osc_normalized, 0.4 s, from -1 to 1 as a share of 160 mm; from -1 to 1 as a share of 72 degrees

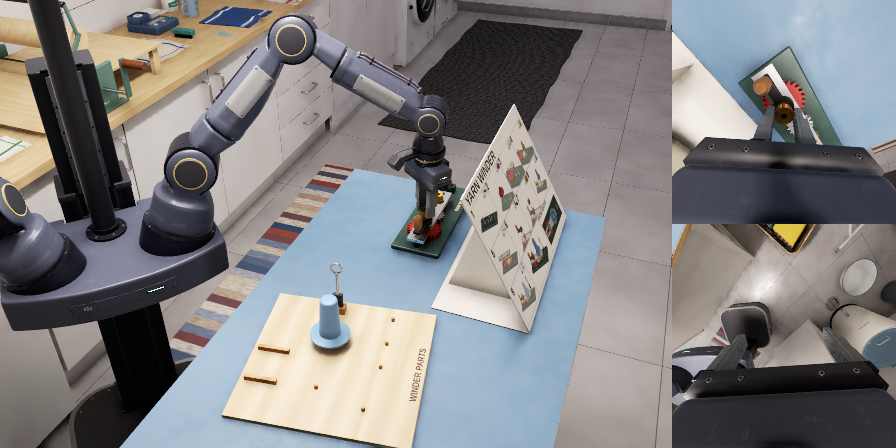R 374 -424 1169, 0 0 -100, 0 -100 0, 110. L 271 652 941, 0 -1 -100, -100 -6 0, 26. Base. Camera 1341 -19 1768, -76 32 -57, 41 91 -4

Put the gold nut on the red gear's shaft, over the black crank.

[0.000, 0.000, 0.000, 0.000, 0.000, 0.000, -1.00, 0.000, 0.000, 0.000, 0.000, -0.001, -0.006, 0.33, 0.000, 0.000, 0.000]
